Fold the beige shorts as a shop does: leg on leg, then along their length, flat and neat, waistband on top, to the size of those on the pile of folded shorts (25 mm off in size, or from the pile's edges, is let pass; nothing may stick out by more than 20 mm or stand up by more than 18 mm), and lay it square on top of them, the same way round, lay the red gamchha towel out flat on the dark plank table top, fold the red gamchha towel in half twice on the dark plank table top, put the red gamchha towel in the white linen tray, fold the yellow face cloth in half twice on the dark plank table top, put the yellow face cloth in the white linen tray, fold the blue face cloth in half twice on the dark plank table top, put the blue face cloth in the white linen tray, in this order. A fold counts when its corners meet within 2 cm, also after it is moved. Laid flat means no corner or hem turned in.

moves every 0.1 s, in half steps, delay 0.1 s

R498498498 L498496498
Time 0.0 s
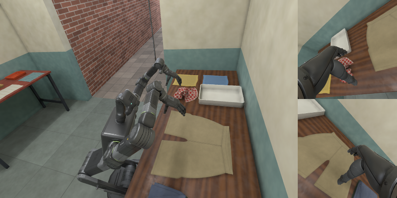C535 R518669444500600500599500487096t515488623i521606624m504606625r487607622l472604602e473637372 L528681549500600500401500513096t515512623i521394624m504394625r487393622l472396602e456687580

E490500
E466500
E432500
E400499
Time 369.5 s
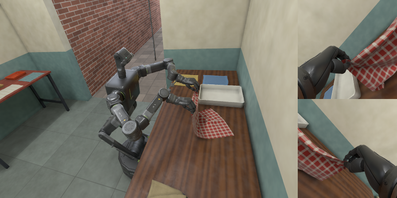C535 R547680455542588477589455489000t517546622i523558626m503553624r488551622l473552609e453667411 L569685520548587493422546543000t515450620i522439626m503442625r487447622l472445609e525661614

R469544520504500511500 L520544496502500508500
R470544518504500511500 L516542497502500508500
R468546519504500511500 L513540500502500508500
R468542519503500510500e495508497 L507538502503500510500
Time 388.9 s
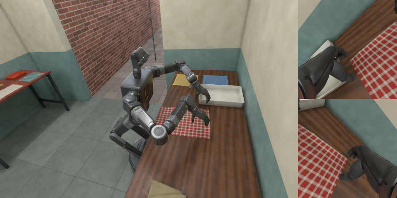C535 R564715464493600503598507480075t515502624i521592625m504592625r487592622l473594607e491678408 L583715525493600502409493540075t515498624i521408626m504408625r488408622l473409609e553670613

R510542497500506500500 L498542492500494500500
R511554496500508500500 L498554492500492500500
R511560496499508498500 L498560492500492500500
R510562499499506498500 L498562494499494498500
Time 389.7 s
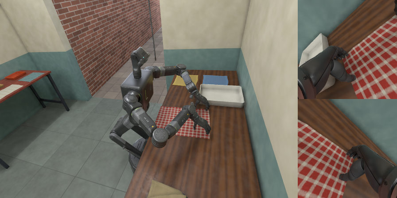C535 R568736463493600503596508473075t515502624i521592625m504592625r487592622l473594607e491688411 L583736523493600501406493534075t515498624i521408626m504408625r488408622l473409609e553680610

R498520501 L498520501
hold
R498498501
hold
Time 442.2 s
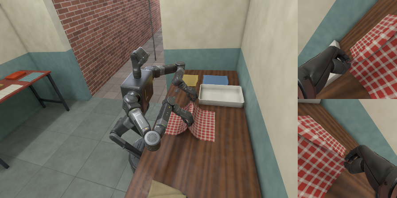C535 R542713462509599488596488476000t517546621i521560625m503561625r487554622l472556609e480684403 L565713530514599505408511537000t517454622i522441625m504444624r488447622l472445609e552674614

R501446502499498498500 L496446501l500501500
R501446502 L496446501e504468499
R498446501 L496446501e504466499
R498446501 L498446501
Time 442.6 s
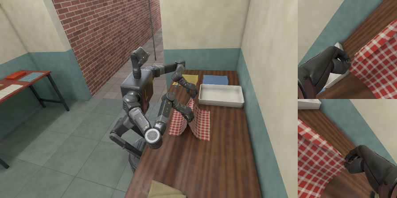C535 R542703462510599487596487477000t517546621i521561625m503561625r487554622l472556609e483679403 L565703530515599505408512538000t517454622i523441625m504445624r488447622l472446609e553669613

R498446501 L498446501
R500446500e513458502 L496446501
R500444500e508446498 L496446501
R498446501e503438497 L496446501499500498500
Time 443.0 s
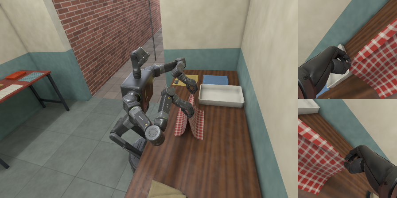C535 R542693462510599487596487477000t517546621i521561625m503561625r487554622l472556609e485673404 L565693530515599505408512538000t517454622i523441625m504445624r488447622l472446609e554663612

R498444501e499438496 L498446501
R498446501e497438499 L496446501
R498446501e496440499 L498446501e497462497
R498452501e496452501 L498452501e496460499
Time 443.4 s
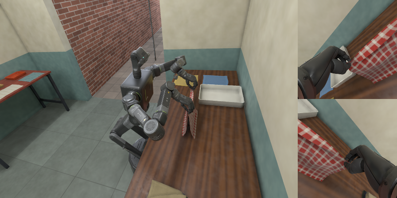C535 R543682462510599487596487477000t517546621i521561625m503561625r487554622l472556609e485661403 L564683530516599505408513538000t517454622i523441625m504445624r488447622l472446609e554658611

R498462501e499468503 L498462501e492460502
R498476501 L496476501e495474504
hold
hold
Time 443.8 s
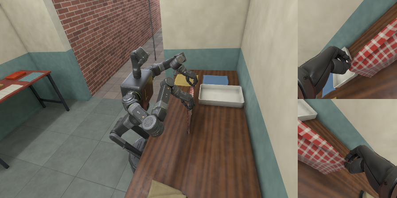C535 R542676462510599487596487477000t517546621i521561625m503561625r487554622l472556609e485654403 L564676530516599505408513538000t517454622i523441625m504445624r488447622l472446609e553650612

L498500501
hold
hold
hold
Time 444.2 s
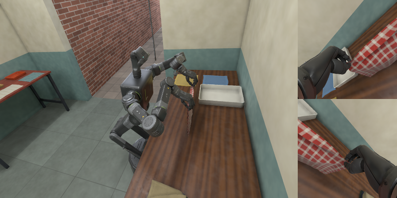C535 R543676462510599487596487477000t517546621i521561625m503561625r487554622l472556609e485654403 L564676530516599505408513538000t517454622i523441625m504445624r488447622l472446609e553650612

hold
hold
hold
hold
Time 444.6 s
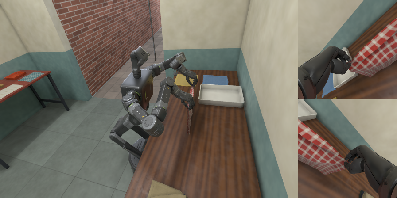C535 R543676462510599487596487477000t517546621i521561625m503561625r487554622l472556609e485654403 L564676530516599505408513538000t517454622i523441625m504445624r488447622l472446609e553650611

hold
hold
hold
hold
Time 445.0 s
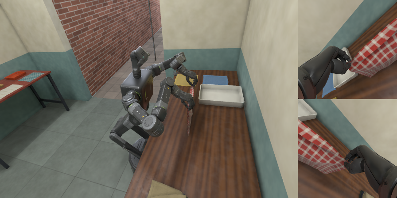C535 R543676462510599487596487477000t517546621i521561625m503561625r487554622l472556609e485654403 L564676530516599505408513538000t517454622i523441625m504445624r488447622l472446609e553650611

hold
hold
hold
hold
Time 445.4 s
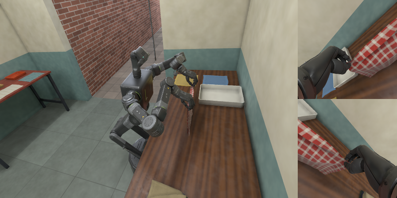C535 R543676462510599487596487477000t517546621i521561625m503561625r487554622l472556609e485654403 L564676530516599505408513538000t517454622i523441625m504445624r488447622l472446609e553650611

hold
hold
hold
hold
hold
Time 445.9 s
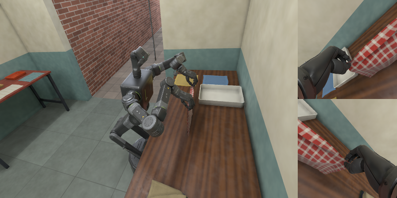C535 R543676462510599487596487477000t517546621i521561625m503561625r487554622l472556609e485654403 L564676530516599505408513538000t517454622i523441625m504445624r488447622l472446609e553650611

R494490502500498500500 L496490501500504500500
R492482502499494498500 L494482502500506500500
R489474504499492498500 L490474503499508498500
R485472505499490498500 L485472505499508498500
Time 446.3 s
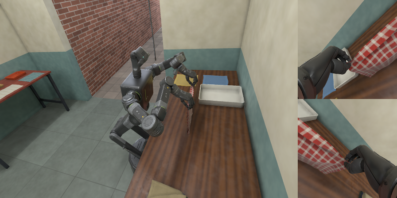C535 R542674462511599487597486479000t517546621i521561625m503561625r487554622l472556609e484653403 L564674530516599505409513540000t517454622i523441625m504445624r488447622l472446609e553649612

R481480506 L481478506499508498500
R477488507e489480497 L477488507
R471494509501500502500e486474496 L473494509501500502500
R468494510501500504500e487474498 L468496510e492478507
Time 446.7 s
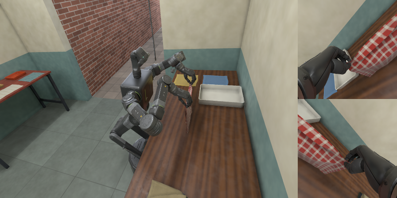C535 R538671463512598488597486483000t517546621i521561625m503561625r487554622l472556609e483651402 L561671531517599504411514544000t517454622i523441625m504445624r488447622l472446609e552648613

R466496511e487472498 L466494511501500504500e485466513
R464498512501500504500e483470499 L462496512e488472514
R464498512501500504500e487476498 L464500512501500504500e493486504
R468500510502500506500e494486500 L468502510501500504500e496492501
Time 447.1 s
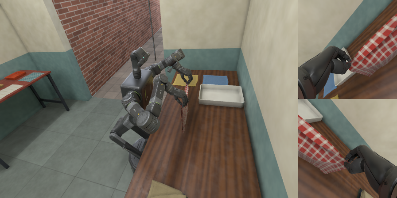C535 R532671465510599488598488483000t517546621i521561625m503561625r487554622l472556609e480645402 L554671533515599504411511544000t517454622i523441625m504445624r488447622l472446609e550643615

R475502508 L475502508502500506500e496490501
R483506506501500504500 L483504506e495490504
L490504503e496492506
R496500501
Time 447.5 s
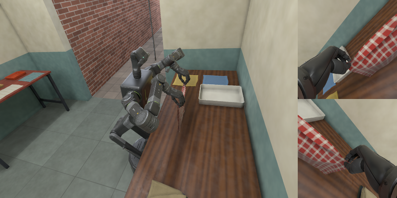C535 R527672467507599489598491482000t517546621i521561625m503560625r487554622l472556609e479643402 L549672535512599505410509544000t517454622i523441625m504445624r488447622l472446609e549641615

R498498501 L498498501
hold
hold
R498498501
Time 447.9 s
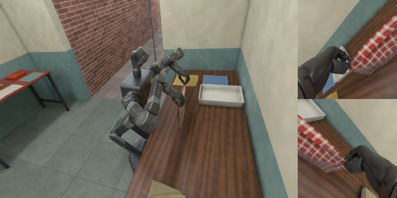C535 R527672467507599489598491482000t517546621i521561625m503560625r487554622l472556609e479644402 L549672535512599505410509544000t517454622i523441625m504445624r488447622l472446609e549641616

R502500499 L502502499
R508506498498502501500 L508508498501498502500
R517516494499504503500 L515516495501496502500
R525524492501504502500 L525524492499494503500
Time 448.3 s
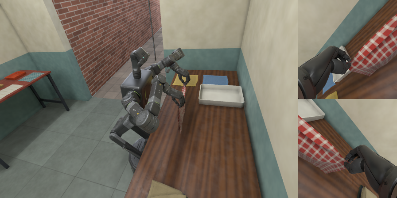C535 R528673466506599489598492482000t517546621i521561625m503560625r487554622l472556609e479644402 L550673534511599506410508543000t517454622i523441625m504445624r488447622l472446609e549641615

R530528490501504504500 L530528490499496503500
R532528490 L532528490501498502500
R535528491501500502500 L535526491501498502500
R534526489i499481492 L534526489501500502500
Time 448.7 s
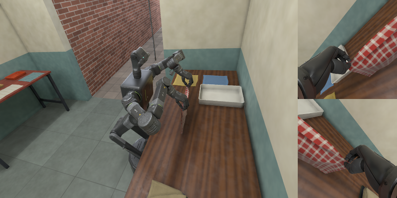C535 R534678464504599489598494479000t517546621i521561625m503560625r487554622l472556609e481647402 L556678532509599506409506541000t517454622i523441625m504445624r488447622l472446609e551645615

R534524489501500502500 L534524489501500502500
R534524489 L534524489501500502500
R534524489501500502500 L536524488501500502500
R534524489501500502500 L534524489501500502500
